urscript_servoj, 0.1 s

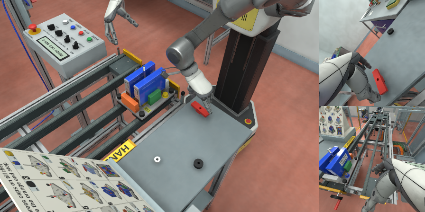R joints 44 65 -22 105 -96 82 -127, 564 -229 173, -25 46 -85, 96 -1 -29, 104, tips 9 -10 133, 25 112 135, 7 113 135, -11 113 131. L joints 118 34 -130 117 113 -73 166, 517 193 51, -22 0 -97, 0 -100 0, 55, tips 11 -4 134, 17 -104 137, 7 -47 76, -11 -44 67. Torso joints 700. Base. Camera 1049 573 815, -41 -48 -78, -77 64 0
servoj([0.7662, 1.1346, -0.3803, 1.8297, -1.6840, 1.4393, -2.2176]) # right
rq_move(0) # right
set_thumb([0.009, -0.010, 0.133]) # right
set_index([0.025, 0.112, 0.135]) # right
set_middle([0.007, 0.113, 0.135]) # right
set_ring([-0.011, 0.113, 0.131]) # right
servoj([2.0637, 0.5909, -2.2669, 2.0416, 1.9801, -1.2745, 2.8911]) # left
rq_move(119) # left
set_thumb([0.011, -0.004, 0.134]) # left
set_index([0.017, -0.104, 0.137]) # left
set_middle([0.007, -0.047, 0.076]) # left
set_ring([-0.011, -0.044, 0.067]) # left
set_torso([0.700])
set_base([0.000, 0.000, 0.0000])

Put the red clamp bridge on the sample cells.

servoj([0.7668, 1.1340, -0.3809, 1.8284, -1.6845, 1.4395, -2.2181]) # right
servoj([2.0632, 0.5896, -2.2653, 2.0377, 1.9840, -1.2788, 2.8877]) # left
rq_move(102) # left
set_thumb([0.010, 0.001, 0.134]) # left
set_index([0.017, -0.106, 0.136]) # left
set_middle([0.007, -0.047, 0.080]) # left
set_ring([-0.011, -0.044, 0.070]) # left
set_base([0.000, 0.000, 0.0001])
